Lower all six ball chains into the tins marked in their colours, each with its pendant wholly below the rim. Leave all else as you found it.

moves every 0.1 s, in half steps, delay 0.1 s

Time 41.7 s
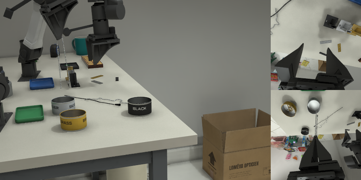C516 R446537520533593516455500589003 L459568595497600501465499594075

hold
hold
hold
hold
hold
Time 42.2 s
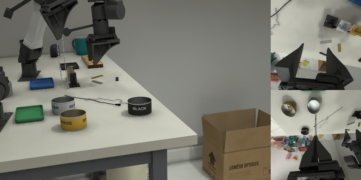C516 R446537520533593517455500589003 L459568595497600501465499594075

hold
hold
hold
hold
hold
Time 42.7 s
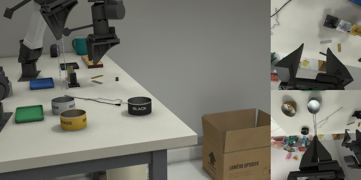C516 R446537520533593517455500589003 L459568595497600501465499594075

hold
hold
hold
hold
hold
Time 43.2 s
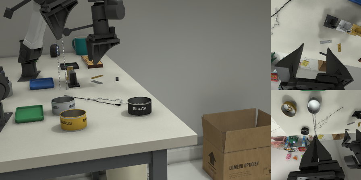C516 R446537520533593517455500589003 L459568595497600501465499594075

R500510500500502500500
R500522500498502502500
R498544500497502506500
R498566500493502513500
R498592500492500517500
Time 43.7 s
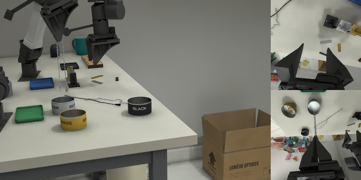C516 R445541520530594515455500589003 L459568595497600501465499594075

R500612500490500521500
R502630502491500525500
R506638503489500527500
R509640505491500527500
R509636505493500525500
